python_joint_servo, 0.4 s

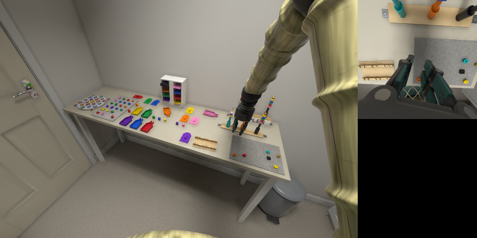R joints 138 -6 -7 100 14 -38 15, 770 -240 917, 1 0 -100, -47 -88 0, 28. Torso joints 594. Camera 136 12 1455, 78 11 -62, 14 -99 0
arm.servo_j([2.403, -0.097, -0.123, 1.750, 0.247, -0.665, 0.267])
arm.gripper.move(0.028)
torso.move(0.594)

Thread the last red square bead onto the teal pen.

arm.servo_j([2.423, -0.079, -0.161, 1.938, 0.330, -0.513, 0.356])
